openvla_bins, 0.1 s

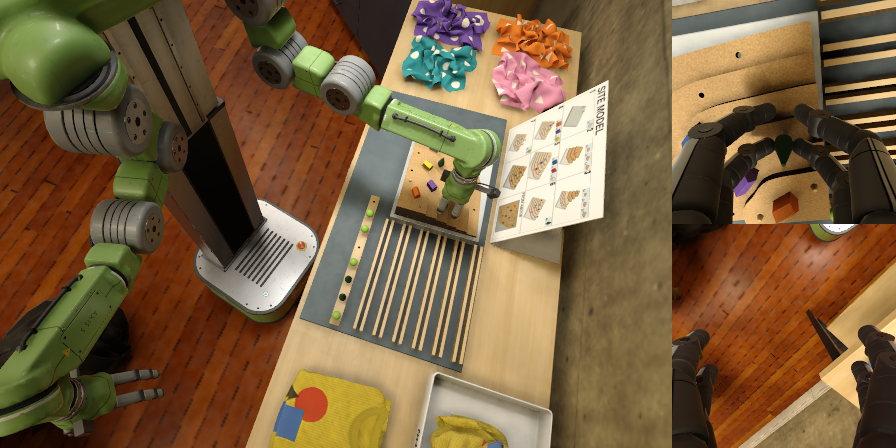R -405 327 732, -2 43 90, 91 -37 19, 126, tips 18 -74 147, 18 74 147, -18 74 147, -18 -74 147. L 306 -48 1057, 5 43 90, -47 80 -36, 15, tips 19 15 146, 18 -15 147, -18 -15 147, -18 16 147. Base. Camera 1028, 1 -43 -90

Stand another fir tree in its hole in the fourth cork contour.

128 128 128 128 128 128 255 128 128 128 128 128 128 128 128 128 128 128 128 128 128 128 128 128 128 30 128 128 128 128 128 128 128 128 128 128 127 128 128 128 128
